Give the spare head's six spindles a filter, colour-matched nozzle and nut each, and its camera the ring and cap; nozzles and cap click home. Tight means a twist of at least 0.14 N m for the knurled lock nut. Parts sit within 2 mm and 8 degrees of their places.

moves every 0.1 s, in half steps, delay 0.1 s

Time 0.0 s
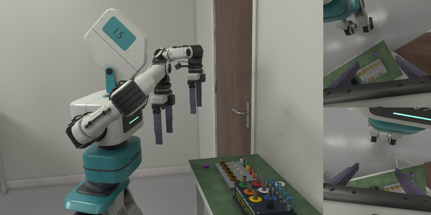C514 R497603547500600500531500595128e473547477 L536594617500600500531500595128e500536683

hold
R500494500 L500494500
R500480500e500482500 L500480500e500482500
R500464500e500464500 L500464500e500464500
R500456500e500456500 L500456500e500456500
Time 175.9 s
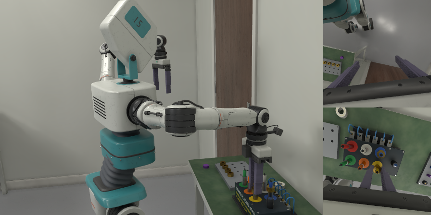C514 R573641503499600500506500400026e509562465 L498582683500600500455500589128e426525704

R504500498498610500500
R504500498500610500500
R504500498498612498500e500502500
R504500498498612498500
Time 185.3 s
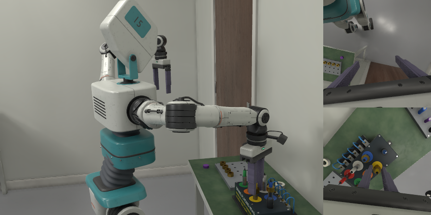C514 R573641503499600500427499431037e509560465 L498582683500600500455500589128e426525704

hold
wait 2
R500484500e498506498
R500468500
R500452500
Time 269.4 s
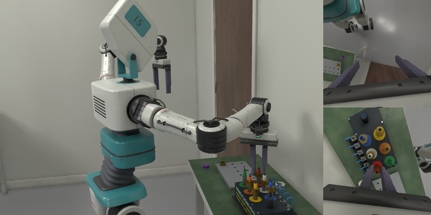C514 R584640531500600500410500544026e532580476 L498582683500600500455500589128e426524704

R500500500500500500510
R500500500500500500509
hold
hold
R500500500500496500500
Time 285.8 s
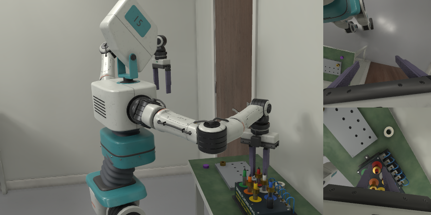C514 R584641530500600500584500445035e532581477 L498582683500600500455500589128e426525704

R500500500500390500500
R500500500500390500500
R500500500500390500500
R500500500500390500500
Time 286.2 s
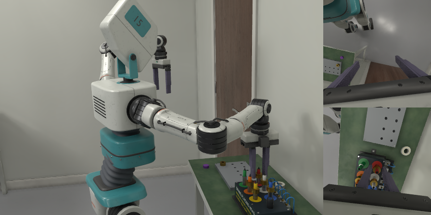C514 R584641530500600500597500525035e532581477 L498582683500600500455500589128e426525704

R500500500500390500500
R500500500500390500500
R500500500500390500500
R500500500500390500500e502492500
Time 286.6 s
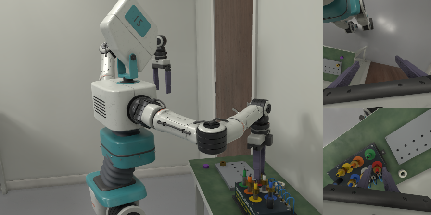C514 R584641530500600500547500588035e532581476 L498582683500600500455500589128e426525704

R500500500500390500500
R500498500500390500500
R500500500498396500500
R500500500498436500500
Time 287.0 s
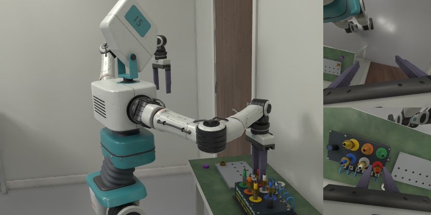C514 R584641530500600500467500595035e532580476 L498582683500600500455500589128e426524704

R500500500500478500500
hold
R500500500500500500481
hold
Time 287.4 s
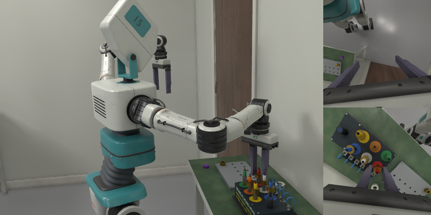C514 R584641531500600500442500581035e532580476 L498582683500600500455500589128e426525704

hold
hold
hold
hold
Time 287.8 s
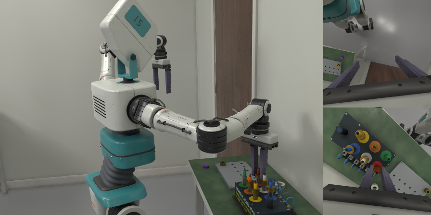C514 R584641531500600500442500581026e532580477 L498582683500600500455500589128e426525704

R502500498500546500500
R502500498500592500500
R502500498500610500500
R502500498500612500500
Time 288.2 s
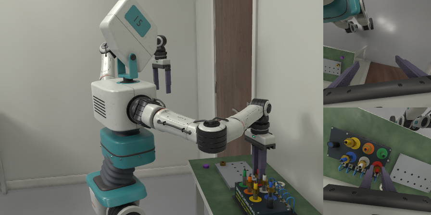C514 R584641531500600500481500598026e532580477 L498582683500600500455500589128e426525704

R500500498500612500500
R500500498500612500500
R502500498500612500500
R502500498500610500500
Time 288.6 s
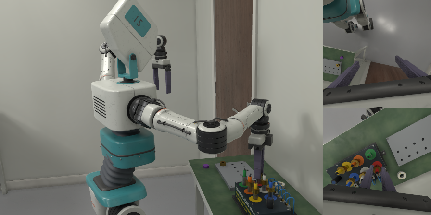C514 R584641531500600500560500580026e532580476 L498582683500600500455500589128e426525704

R500500500500610500500
R500500500500612500500
R502500500500612500500
R502500500500610500500
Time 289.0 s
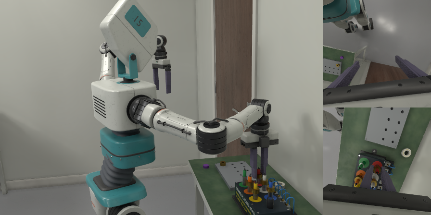C514 R584641531500600500599500510025e532581476 L498582683500600500455500589128e426524704

R502500500500610500500
R502500500500610500500e502492500
R502500500500610500500
R502500500500610500500
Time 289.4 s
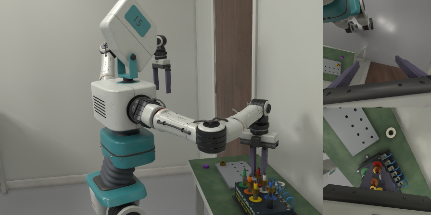C514 R584641531500600500575500434025e532580476 L498582683500600500455500589128e426524704

R502500500500610500500
R504500498500612500500
R502500498500612500500
R500500500500490500500
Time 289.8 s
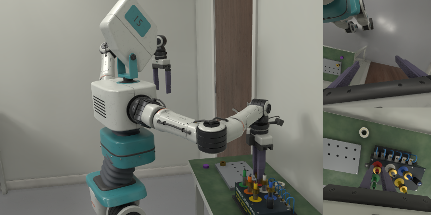C514 R584641531500600500503500400027e532580476 L498582683500600500455500589128e426524704

hold
hold
hold
hold
R498500500500540500500
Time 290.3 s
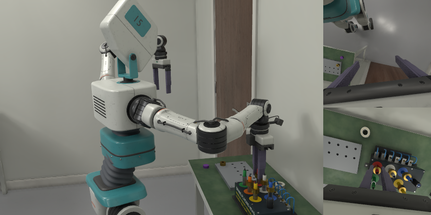C514 R584641531500600500517500401026e532580477 L498582683500600500455500589128e426524704

R498500500500582500500
R498500500500598500500
R498500500500598502500
R500500500500598500500
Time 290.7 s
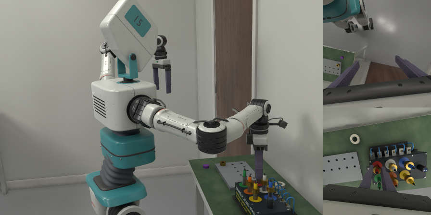C514 R584641531500600500470500404026e532580476 L498582683500600500455500589128e426524704

R500500500500500500500
hold
hold
hold
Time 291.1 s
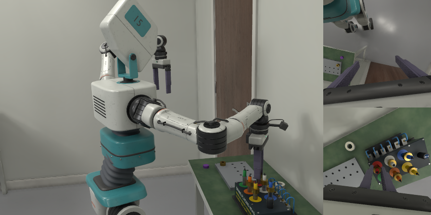C514 R584641531500600500454500411026e532581477 L498582683500600500455500589128e426524704

hold
R500500500500506500500
R500500500500544500500
R500500500500588500500
R500500500500608500500
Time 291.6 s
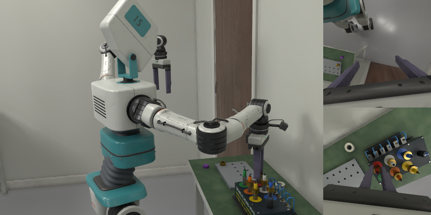C514 R584641531500600500443500418026e532581477 L498582683500600500455500589128e426524704

R500500500500604500500
R500500498500568500500
hold
hold
